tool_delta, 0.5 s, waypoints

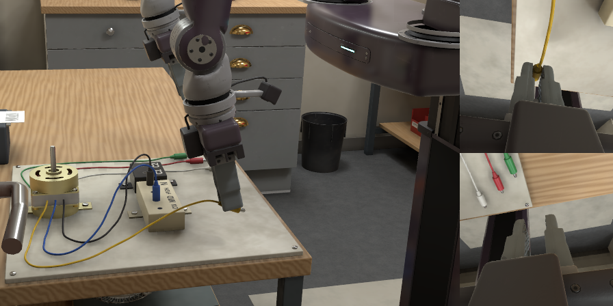R -71 330 1280, 32 94 9, -25 0 97, 22. L 14 384 893, 22 97 5, -23 0 97, 10. Base. Camera 459, 1 33 94, 100 -4 0

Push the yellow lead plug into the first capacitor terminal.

R500500500500500500500 L526602454499559537490 B500500500
